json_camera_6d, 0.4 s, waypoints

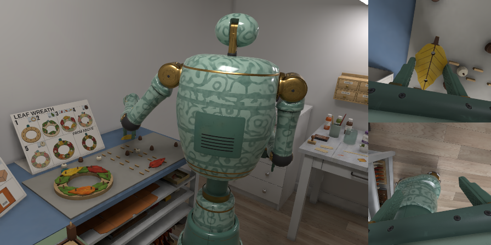R 424 248 1595, -6 94 33, 97 14 -22, 110. L -320 77 1682, -12 95 28, 82 25 -51, 54. Base. Camera 1530, 6 -94 -33
{"right": {"position": [0.424, 0.248, 1.595], "rotation": [0.254, -0.309, 0.917, 0.965, 0.138, -0.222], "gripper": 0.110}, "left": {"position": [-0.320, 0.077, 1.682], "rotation": [0.554, -0.172, 0.814, 0.824, 0.252, -0.508], "gripper": 0.054}, "base": [0.000, 0.000, 0.000]}

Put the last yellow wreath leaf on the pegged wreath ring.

{"right": {"position": [0.424, 0.248, 1.595], "rotation": [0.254, -0.310, 0.916, 0.965, 0.137, -0.222], "gripper": 0.110}, "left": {"position": [-0.363, 0.114, 1.544], "rotation": [0.379, -0.232, 0.896, 0.920, 0.200, -0.337], "gripper": 0.044}, "base": [0.000, 0.000, 0.000]}
